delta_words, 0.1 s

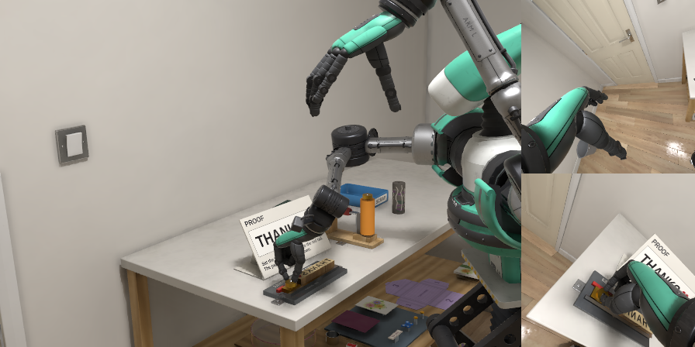R 45 604 1347, 0 100 -1, -79 0 62, 0, tips 14 36 124, 16 59 125, 6 44 74, -10 40 66, -21 39 59. L 133 141 915, -1 100 0, 100 1 -4, 96, tips 15 12 123, 21 -106 124, 4 -106 125, -13 -107 122, -28 -104 102. Base. Camera 652, -1 25 97, 100 4 0

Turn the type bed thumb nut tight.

R right 1 down 7 tipaway 1 cw 26 open 3t503497501i500499500m500500500r500500500l500500500 L left 2 down 1 tipaway 0
